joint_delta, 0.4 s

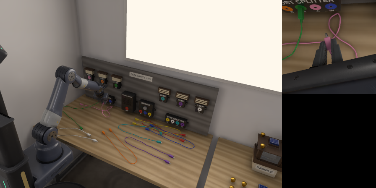R joints 2 40 81 16 32 -30, 645 11 99, 46 13 -88, 28 -96 1, 12. Torso joints 425. Base. Camera -563 -925 1037, 78 38 -49, 46 -89 4

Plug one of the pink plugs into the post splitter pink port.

R463533431333512816488 B500500500
